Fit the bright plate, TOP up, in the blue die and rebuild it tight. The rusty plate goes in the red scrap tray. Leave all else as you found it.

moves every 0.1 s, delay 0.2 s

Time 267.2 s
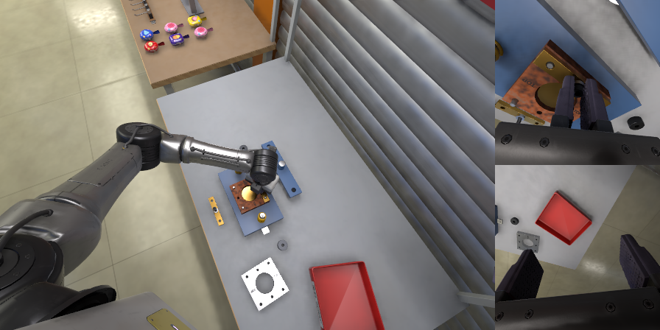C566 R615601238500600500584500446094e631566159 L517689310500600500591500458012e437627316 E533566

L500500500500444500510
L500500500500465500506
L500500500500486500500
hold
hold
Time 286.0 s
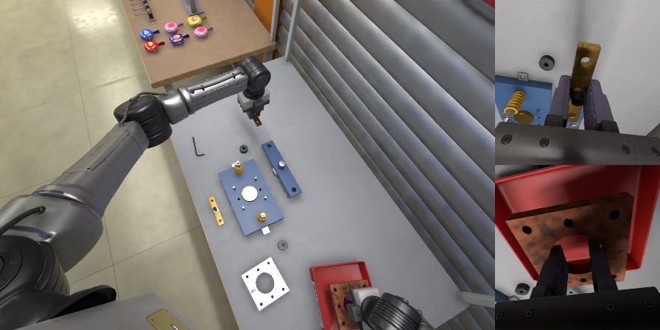C566 R580684223500600500512500401028e629597171 L509668372500600500591500542020e444612324 E533566

R499527502
R500523501e497510509
R500514501
R502508500
R501506500500500500490
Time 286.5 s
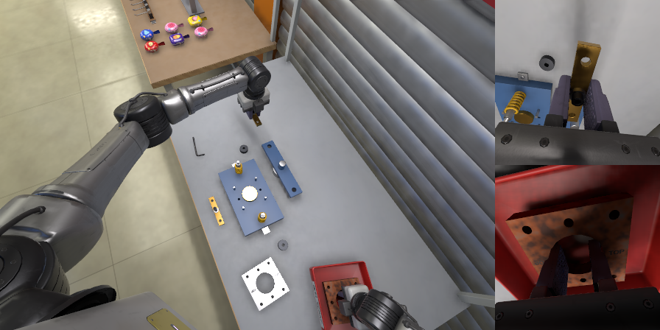C566 R579697223500600500512500401028e627604175 L509668372500600500591500542020e444613324 E533566

R501502500500500500490
R501501500500500500490
hold
hold
R500500500500500500496
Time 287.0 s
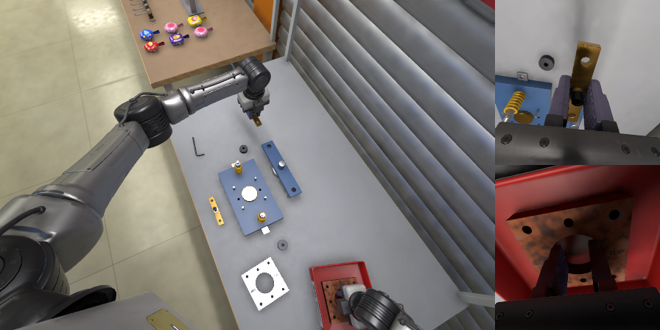C566 R580700223500600500512500401025e626606176 L509668372500600500591500542020e444613324 E533566

hold
hold
R500492500
R499484500500499500500
R494479501500494500500
R485479503500486500500
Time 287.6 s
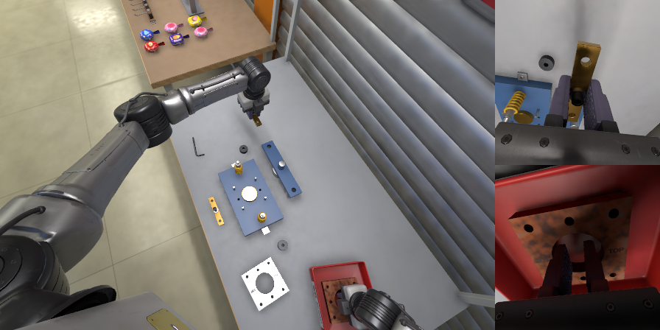C566 R580698223500600500512500401018e627605176 L509668372500600500591500542020e444613324 E533566

R472487506500474500500e500500523
R461495508500464500500e496507538
R451501510500454500500e490514551
R444502510500448500500e483518561
R441503510500446500500e476517568
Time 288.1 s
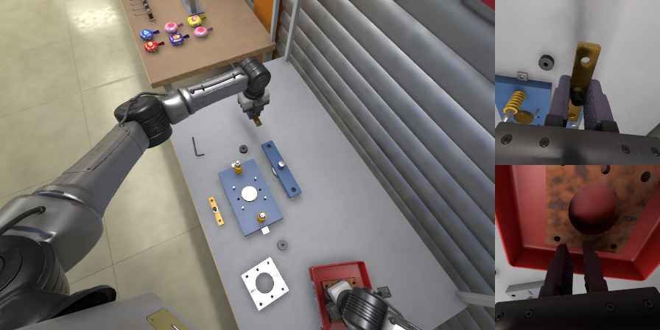C566 R567691225500600500552500415016e627604183 L510668372500600500591500542020e444613324 E533566

R442503511500445500500e470519564
R442503511499445500500e464520560
R443503510499447500500e458516561
R449502509500452500500e460513550
R459501509500460500500e465512535
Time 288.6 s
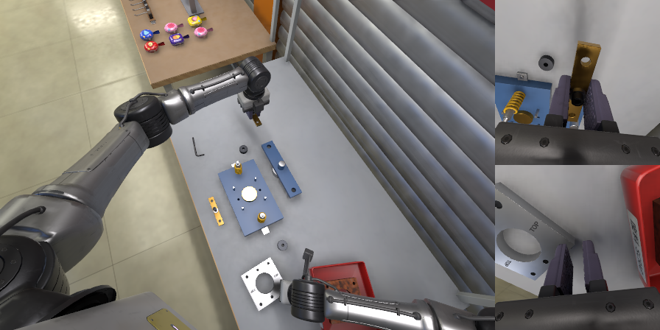C566 R536693231500600500600500497016e613614216 L510668372500600500591500542020e444613324 E533566

R471501505500472500500
R482502503500483500500
R492502501500492501500
hold
hold
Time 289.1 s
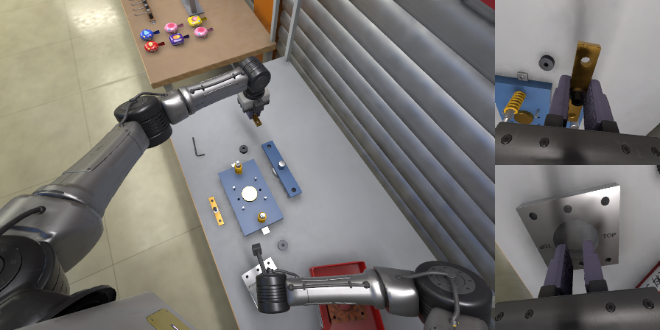C566 R519694234500600500587500550016e596619234 L509668372500600500591500542020e444613324 E533566

R501499500
hold
R500501501
R500505501
R500509502500501500500
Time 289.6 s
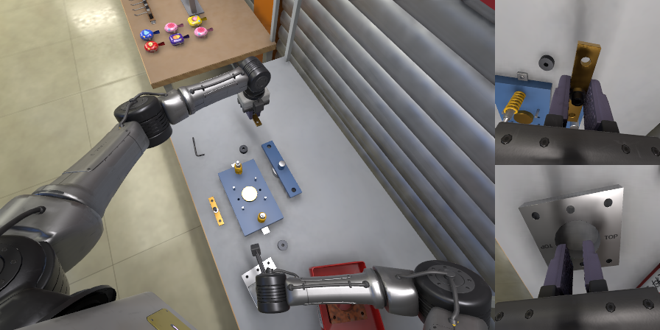C566 R519694234500600500586500551016e596619234 L509668372500600500591500542020e444613324 E533566

R500511501
R499511501
R499511500
R500509500500500500523e499508494
R500506500e500507494
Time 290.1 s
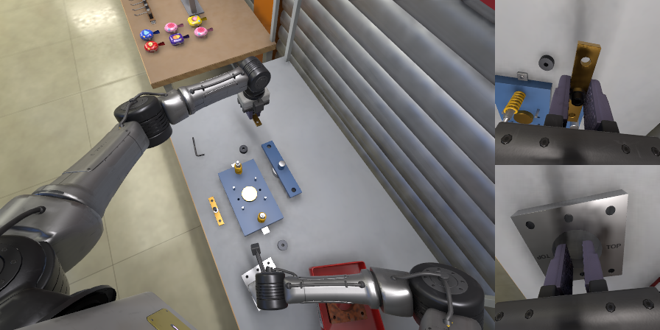C566 R519698234500600500587500550016e595621233 L509668372500600500591500542020e444613324 E533566

hold
hold
hold
hold
hold
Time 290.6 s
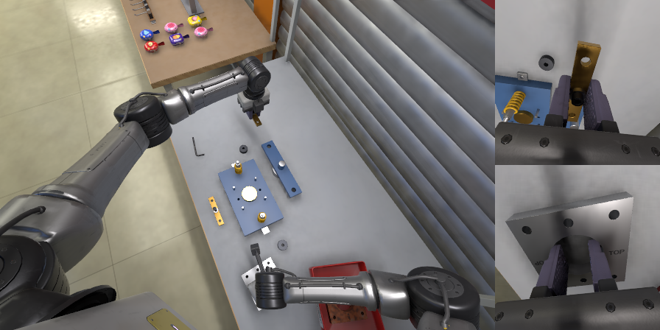C566 R519701234500600500587500550028e595623231 L510668372500600500591500542020e444613324 E533566

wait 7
R500492501
R500482501
R500465501
R500453502500499500500
R500447506500497500500e506470517
R498448512500493500500
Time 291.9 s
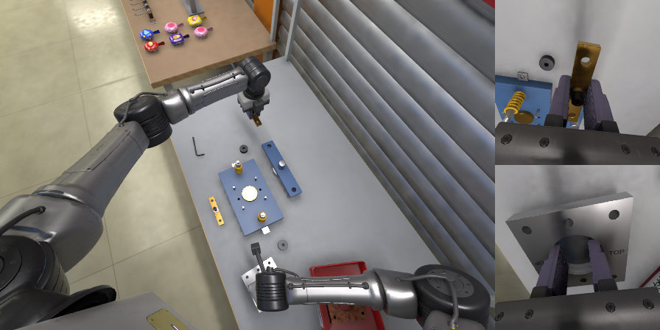C566 R519692234500600500587500550028e596621232 L509668372500600500591500542020e444613324 E533566

R496455524500486500500
R494465535501480500500
R492477547501474500500
R491486555500468500500
R490490561500465500500
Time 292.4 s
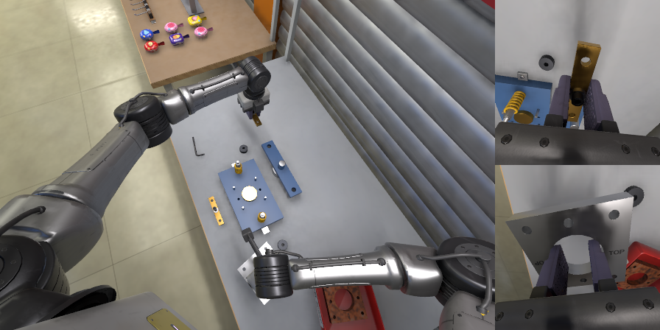C566 R517671245500600500573500569028e597604243 L509668372500600500591500542020e444613324 E533566

R490492563501464500500
R489493564501463500500
R490493563501463500500
R490493562501463500500
R491496560501465500500
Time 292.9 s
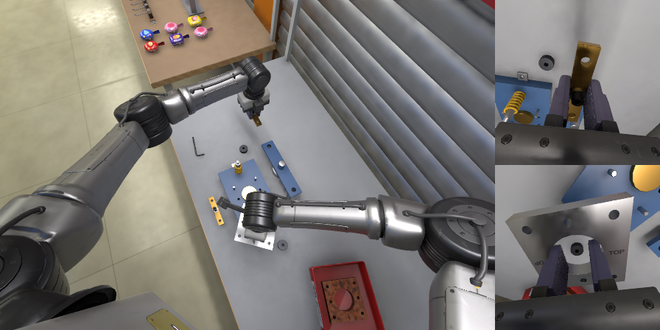C566 R512668276500600499517501599028e585590256 L510668372500600500591500542020e444613324 E533566

R492505552500470500500
R494516541500476500500
R496527526501484500500e477518505
R499532515501492500500e483519501
R500528506501497500500
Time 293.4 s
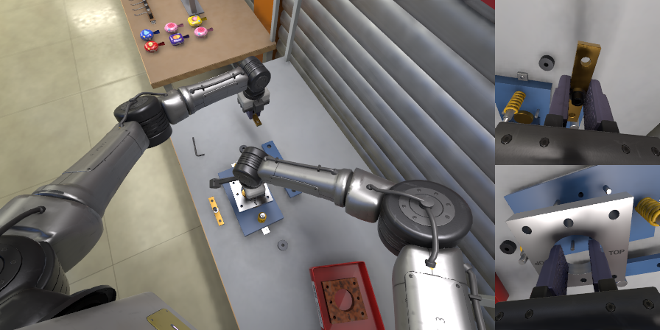C566 R507673303500600499463501593028e571590263 L509668372500600500591500542020e444613324 E533566

R501519502
R501508501500500499500
hold
hold
hold
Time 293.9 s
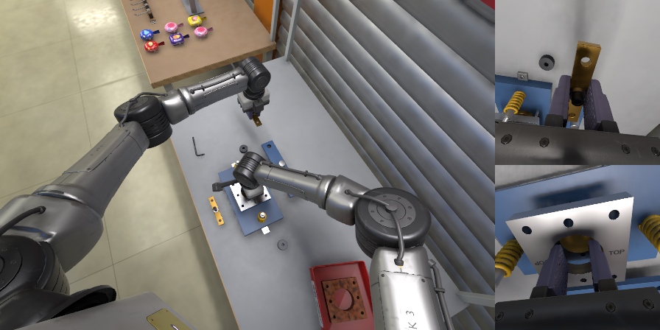C566 R507685305500600500459500591028e564599263 L509668372500600500591500542020e444613324 E533566

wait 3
R500497501
hold
R501499501
R501500501
R500501501
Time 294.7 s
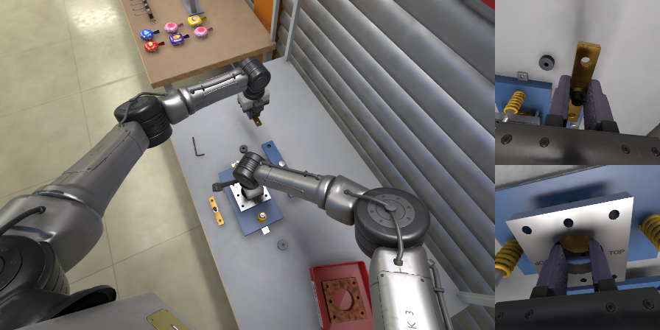C566 R507685305500600500459500591028e564599263 L509668372500600500591500542020e444613324 E533566

R500501501
R500502501
R500502501
R500503500
R500502501
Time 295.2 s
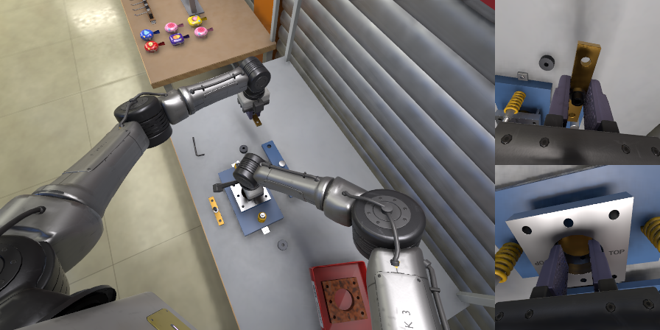C566 R507688305500600500459500591028e564601263 L509668372500600500591500542020e444613324 E533566

R501502501
R501501501
R500501500
R500502500
R500502500e502506497
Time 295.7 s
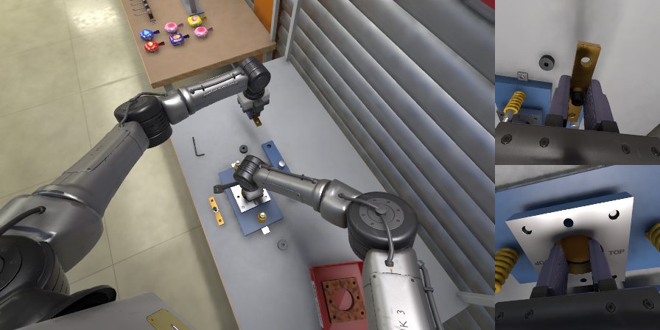C566 R507691305500600500459500591028e563603262 L509668372500600500591500542020e444613324 E533566

R501502501e502509496
R501501501e502508496
R501502501
R500501500
R500501500
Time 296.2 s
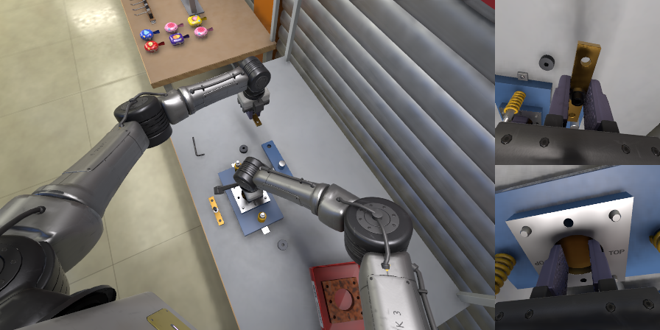C566 R507693305500600500459500591028e562607261 L509668372500600500591500542020e444613324 E533566

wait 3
R500501500500500500490
R500501500500499500490
R500501500500499500490
hold
R500500500500500500496
